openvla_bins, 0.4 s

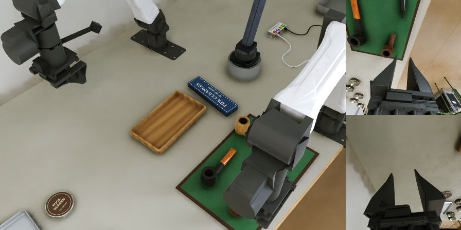R -261 -107 985, 3 64 77, 79 46 -41, 54. L 194 160 737, 5 64 77, 77 47 -44, 30. Camera 772, -4 -66 -75

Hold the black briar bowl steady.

165 155 104 108 91 102 184 125 109 145 113 119 136 103
